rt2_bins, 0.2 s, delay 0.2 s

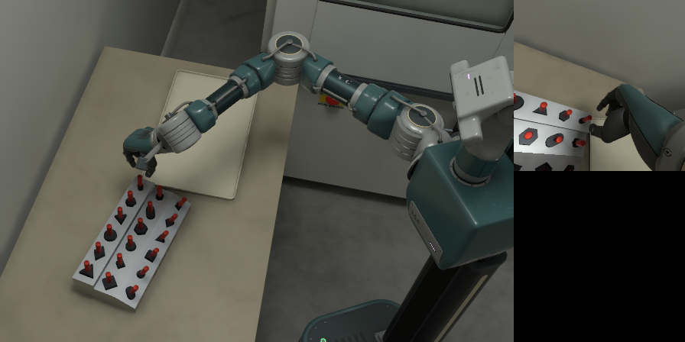R 612 -407 936, 0 0 -100, 58 -81 0, 17, tips 15 24 124, 15 70 126, 6 44 74, -10 40 66, -22 39 60. Base. Camera 803 566 2213, -28 -55 -79, -94 34 10

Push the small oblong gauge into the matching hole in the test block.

0 103 149 136 128 128 128 167 128 128 128 128 128 128 128 128 128 128 128 128 128 128 128 128 128 128
